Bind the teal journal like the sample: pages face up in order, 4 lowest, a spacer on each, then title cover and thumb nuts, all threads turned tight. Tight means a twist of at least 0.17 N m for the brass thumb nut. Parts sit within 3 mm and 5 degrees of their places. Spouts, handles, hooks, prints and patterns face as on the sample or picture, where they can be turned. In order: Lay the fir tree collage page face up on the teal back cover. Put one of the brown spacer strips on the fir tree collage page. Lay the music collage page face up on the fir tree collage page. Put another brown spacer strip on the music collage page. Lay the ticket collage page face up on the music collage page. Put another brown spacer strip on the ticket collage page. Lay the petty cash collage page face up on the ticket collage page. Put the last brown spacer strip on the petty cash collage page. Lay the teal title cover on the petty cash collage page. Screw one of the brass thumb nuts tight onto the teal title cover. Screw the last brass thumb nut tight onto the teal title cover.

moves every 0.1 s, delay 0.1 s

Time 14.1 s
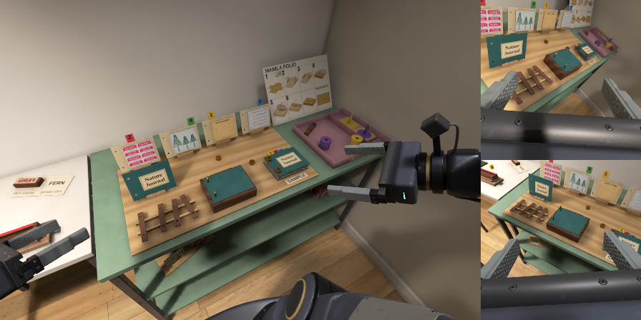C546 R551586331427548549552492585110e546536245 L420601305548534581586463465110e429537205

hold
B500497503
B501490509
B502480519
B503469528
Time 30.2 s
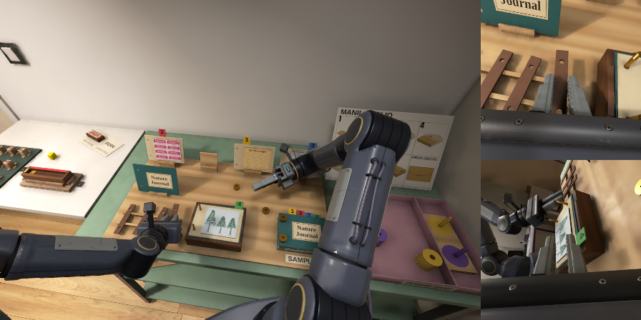C545 R514646369408524468507588546013e568572339 L447663350502561579600500497018e393574282

R532460522515500498500 L516483497500502500500
R533460523515500498500 L517483497500503500500
R533464523514500498500 L517485497500503500500
R536471526516500498500 L518486497500503500500
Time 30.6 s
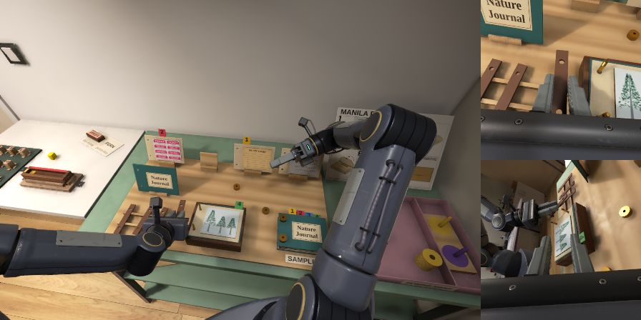C545 R526632377409532473510578562024e570564331 L453657350504561579600500494018e397568281

R538484527517500498500 L519487497500503500500
R541496529518500498500 L519488498500503500500
R543504531520500498500 L519488498500503500500
R544508531520500498500 L517490497500503500500
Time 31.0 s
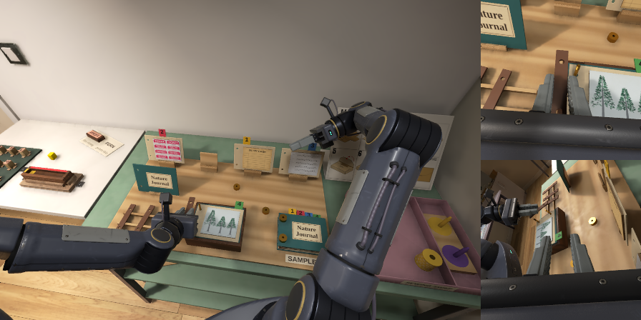C545 R544624391411542484512558581024e574566331 L462652349508561579599500489018e402564281

R544509531520500498500 L514493497
R540508529518500498500 L508499498500501499500
R534506525516501498500 L503503499
R522504516511501498500 L500505499
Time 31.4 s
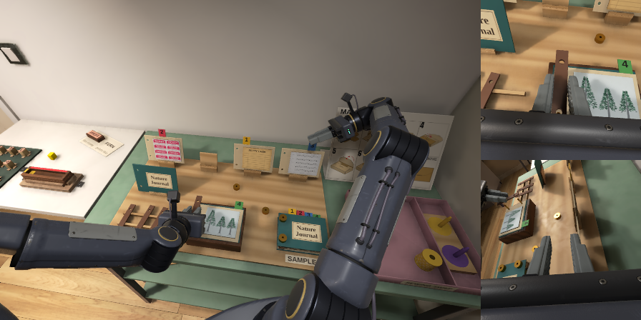C545 R562628404412547495513533593024e580580337 L467650348511561578599500487018e405562282

R512501508506500499500 L499504499
R503499502502500500500 L499502498
hold
hold
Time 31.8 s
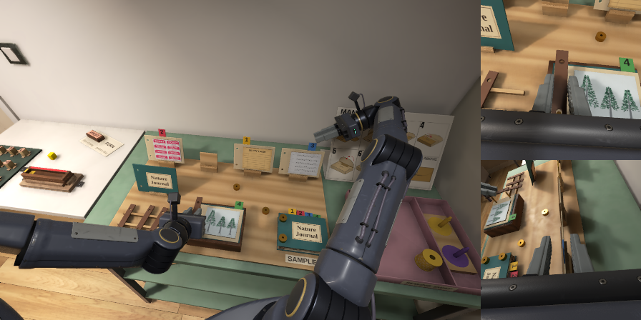C545 R567629407412548500514526596024e582588339 L467651348511561578599500487018e405564284

hold
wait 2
R498499498
hold
hold
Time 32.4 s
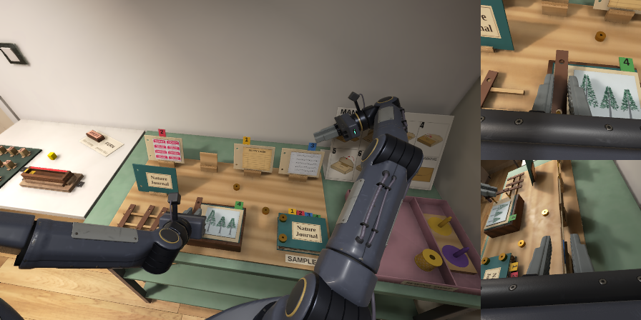C545 R567629407412548500514526596024e582587339 L467651348511561578599500487018e405564284

hold
R499501498 L500500499
R498503498 L500502499500501501500
R497505498 L500504499
R497507497 L500505499
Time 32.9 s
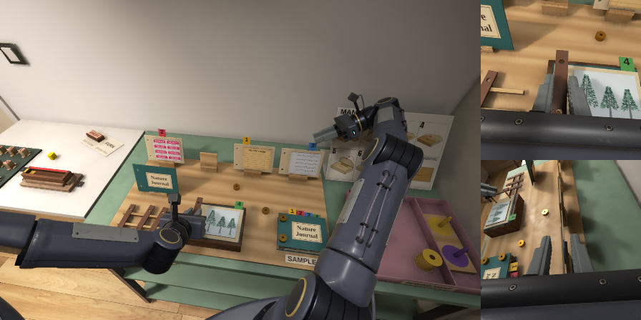C545 R567630407412548500514526596024e582587339 L467652348511561578599500486018e405564284

R497508497 L499507499
R497509497 L499509499
R496509497 L499511499
R496509496 L499512499
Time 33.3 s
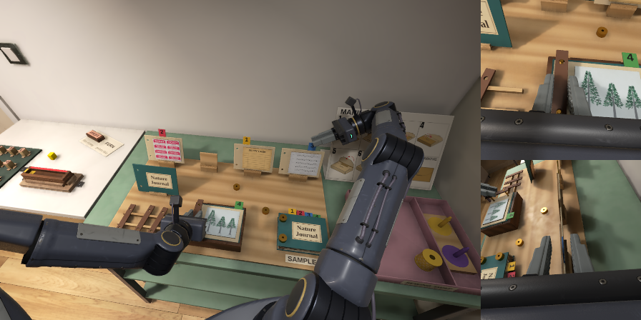C545 R566633407412548500514526596024e582586339 L467654348511562578599500486018e405567286

R497506497 L500511499
R498505498 L500508499
L500504499
R499500498
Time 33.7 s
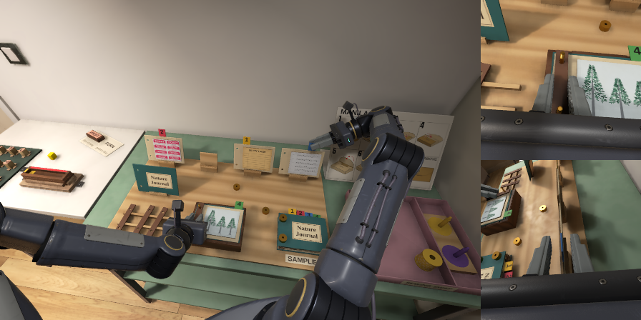C545 R564636406412548500514526596024e582586338 L467659348511561578599500486018e404571290

hold
hold
R499499499501500500476 L499499499500500500504
hold
hold
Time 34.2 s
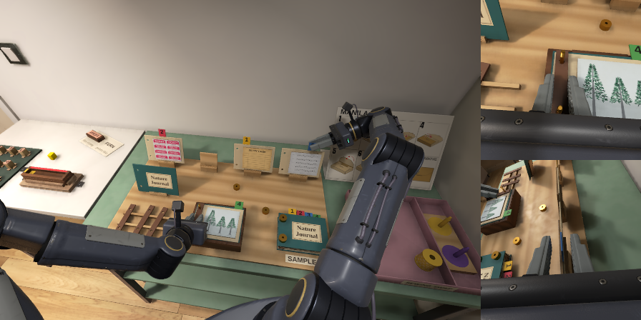C545 R564637406412548500514525596024e582586338 L467660348511562578599500486018e404572290

hold
hold
hold
R500498498
R500497499 L500495499
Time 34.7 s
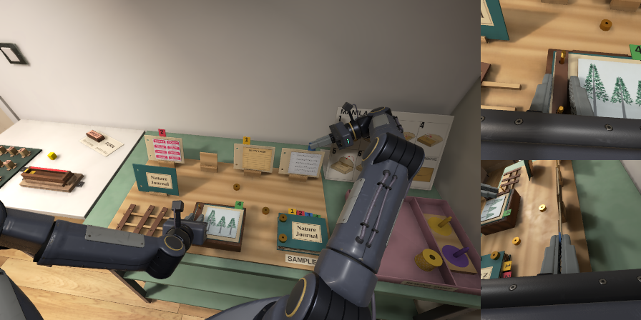C545 R564637406412548500514525596002e582586338 L467660348511562578599500486022e404571290

R500495499 L499489499
R499491497 L497481499
R498487494 L492478499500501499507
R497482487 L480487500500502499500
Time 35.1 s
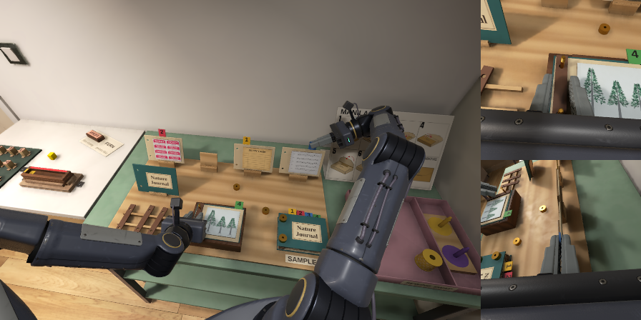C545 R564635406412548500514525596002e582585338 L466656348511561578599501486022e404568287

R494479479499500500500 L466500501500504500500
R488480473495500500500 L456510503500506500500
R482485470492499501500 L449516504501506499500
R475492473488499501500 L448519504501506499500
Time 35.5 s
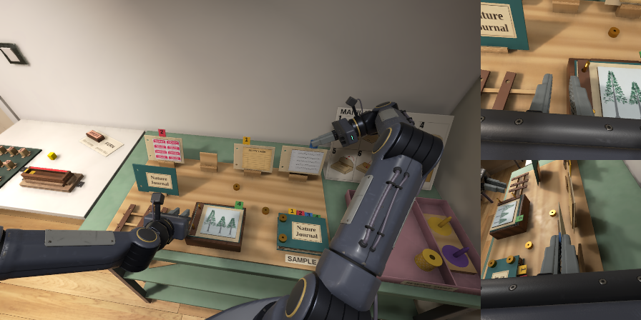C545 R562628398412548499514528595002e581574332 L454654349515562577598500481022e395565276

R469498476485500502500 L451519503500506500500
R465502478482500503500 L463514502500505500500
R464503479481500503500 L476508500500503500500
R464503480482499502500 L488503500
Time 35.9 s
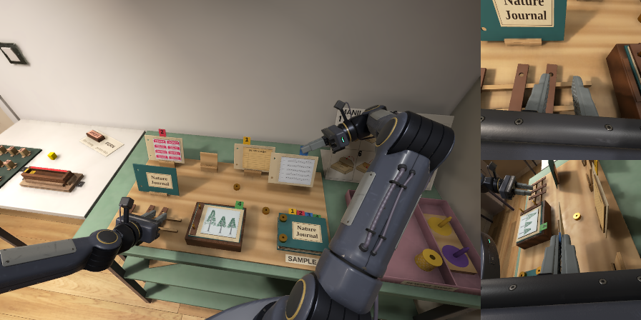C545 R550627388411544489513548587002e577566329 L435662351522561576596499472029e381574265

R464503480482499502500
R463504480481500503500
R463505480481500503500
R464507480481500503500
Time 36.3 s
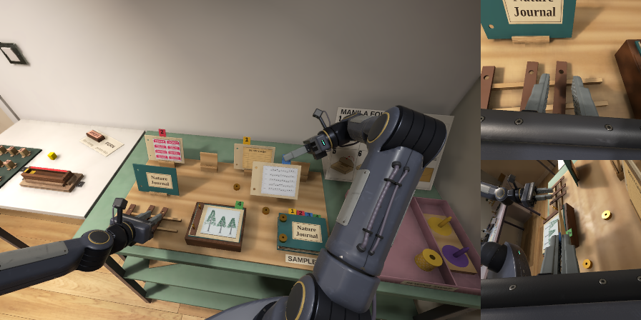C545 R536628381410538479510567573002e573564330 L432663351523561576596499471029e379575263

R464510482482500503500
R464513483481500502500
R464514483481500502500
R465514484482500502500
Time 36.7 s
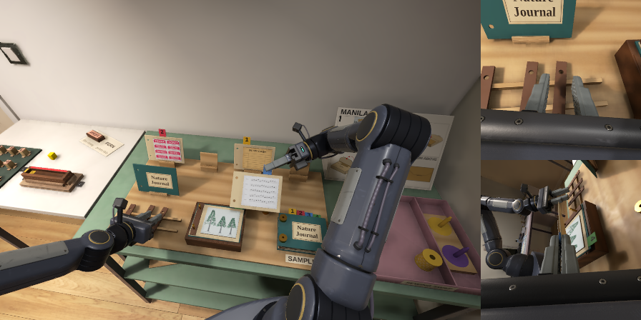C545 R521632374408526470507585552002e569565333 L432663352523561576596499472029e379575263

R463515483482500503500
R464515484482500503500
R465515484482500503500
R468515486483500502500
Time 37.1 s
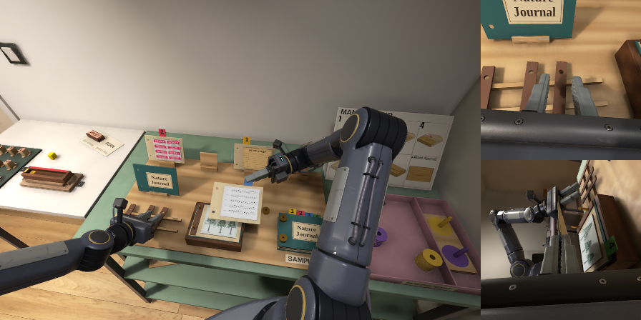C545 R504639367408512464503597524002e565571339 L432663351523561576596499472029e380575263

R473515489486500502500
R481513493490500501500
R489511496494500501500
R495508498497500500500
